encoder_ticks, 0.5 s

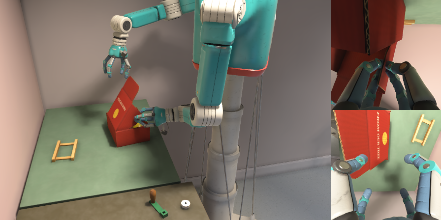R joints 74 10 -72 64 72 -73 69, 500 51 283, 11 18 -98, 99 -4 10, 88, tips 0 -51 123, 51 0 123, 0 51 123, -51 0 123. L joints 1 7 -63 73 -83 -78 69, 365 139 124, 94 31 -12, -30 61 -73, 3, tips 0 7 123, 9 0 124, 0 -10 124, -8 0 123. Torso joints 664. Base. Camera -114 1135 733, 29 -84 -46, -94 -33 0
2892,2167,1234,2779,2865,1220,2827,88,0,-51,123,51,0,123,0,51,123,-51,0,123,2062,2129,1333,2877,1109,1161,2837,3,0,7,123,9,0,124,0,-10,124,-8,0,123,664,0,0,2048

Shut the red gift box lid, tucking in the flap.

2905,2082,1198,2824,2787,1204,2968,88,0,-51,123,51,0,123,0,51,123,-51,0,123,2064,2133,1330,2878,1112,1169,2836,0,1,-4,117,-14,-2,109,2,15,106,8,-3,114,664,0,0,2048
